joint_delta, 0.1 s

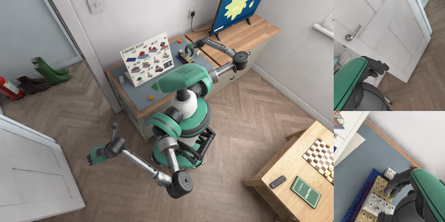R joints 74 137 -68 121 105 -42 6, 335 -561 112, 0 -1 -100, 95 -30 1, 36, tips 15 21 124, 23 72 126, 6 72 125, -10 40 66, -21 39 59. L joints 95 145 -43 131 104 -83 33, 245 500 266, 0 1 -100, -77 -64 0, 96, tips 15 12 123, 21 -106 124, 4 -106 125, -13 -107 122, -28 -104 102. Torso joints 144. Base. Camera -73 468 1054, 23 -41 -88, -83 -56 4

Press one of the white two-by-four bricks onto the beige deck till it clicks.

R507501492491508497482491t500505500i500494499m500496500r500500500l500500500 L500500500501500500500500
